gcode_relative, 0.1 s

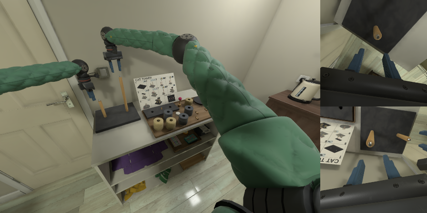R 997 -36 1241, 0 0 -100, -40 92 0, 44. L 938 163 1085, 0 0 -100, -90 -44 0, 44. Base. Head -22 34. Camera 151 -31 1466, 76 -31 -57, -38 -93 1

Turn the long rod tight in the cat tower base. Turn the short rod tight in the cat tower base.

G4 P0
